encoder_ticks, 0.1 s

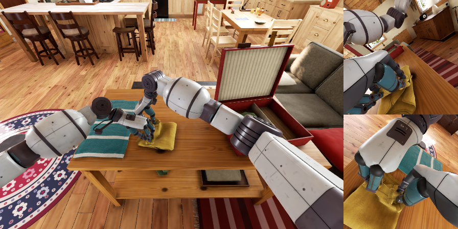R joints 83 11 -66 74 66 -82 -32, 736 113 851, -2 -33 -94, 5 94 -33, 0, tips 21 46 154, 31 66 155, 5 65 155. L joints 62 48 -52 97 110 -61 -69, 632 120 852, -1 -34 -94, 4 94 -34, 0, tips 21 -46 154, 32 -66 155, 5 -63 154. Torso joints 483. Base. Head 0 45. Camera 195 0 1449, 71 0 -71, 0 -100 0
2989,2169,1295,2891,2799,1114,1689,0,21,46,154,31,66,155,5,65,155,2756,2596,1454,3151,3297,1354,1263,0,21,-46,154,32,-66,155,5,-63,154,483,0,0,2048,2047,2560

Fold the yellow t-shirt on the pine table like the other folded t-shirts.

2989,2169,1294,2890,2799,1114,1688,0,26,86,136,28,42,143,7,52,149,2755,2594,1452,3151,3295,1356,1264,0,26,-83,137,28,-40,143,6,-53,148,483,0,0,2048,2047,2560
